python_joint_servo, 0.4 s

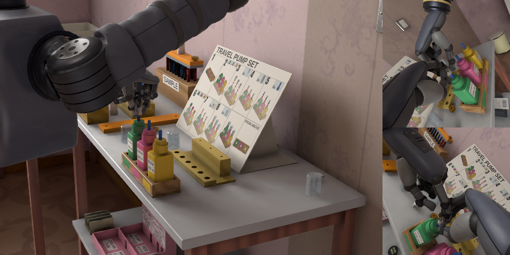R joints 115 10 -113 131 -129 73 -64, 392 51 979, 12 6 -99, 94 31 14, 9, tips 14 33 124, 24 57 125, 6 56 125, -10 43 56, -22 42 51. L joints 74 72 -88 128 118 -29 -47, 392 115 963, 9 -40 -91, -21 89 -41, 0, tips 33 -78 95, 30 -113 119, 5 -40 64, -10 -38 59, -22 -37 55. Torso joints 675. Base. Camera -430 -1013 1413, 65 68 -34, 73 -68 1
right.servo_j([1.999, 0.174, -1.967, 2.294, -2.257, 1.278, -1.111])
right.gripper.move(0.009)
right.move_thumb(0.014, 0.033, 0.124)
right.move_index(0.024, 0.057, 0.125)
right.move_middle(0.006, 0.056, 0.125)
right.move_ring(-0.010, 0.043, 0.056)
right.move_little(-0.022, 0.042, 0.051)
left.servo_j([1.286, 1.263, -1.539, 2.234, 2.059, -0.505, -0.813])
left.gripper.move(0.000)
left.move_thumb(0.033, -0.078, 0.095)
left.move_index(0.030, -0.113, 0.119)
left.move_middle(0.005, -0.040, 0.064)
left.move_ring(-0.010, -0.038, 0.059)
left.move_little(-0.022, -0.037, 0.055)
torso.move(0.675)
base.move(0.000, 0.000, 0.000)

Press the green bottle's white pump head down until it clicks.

right.servo_j([1.987, 0.176, -1.976, 2.286, -2.264, 1.266, -1.115])
right.gripper.move(0.000)
right.move_thumb(0.015, 0.046, 0.120)
right.move_index(0.022, 0.050, 0.123)
right.move_middle(0.005, 0.050, 0.123)
right.move_little(-0.021, 0.042, 0.051)
left.servo_j([1.296, 1.246, -1.566, 2.222, 1.996, -0.517, -0.767])
left.move_index(0.026, -0.090, 0.126)
left.move_middle(0.005, -0.041, 0.064)
left.move_little(-0.022, -0.038, 0.055)
torso.move(0.674)
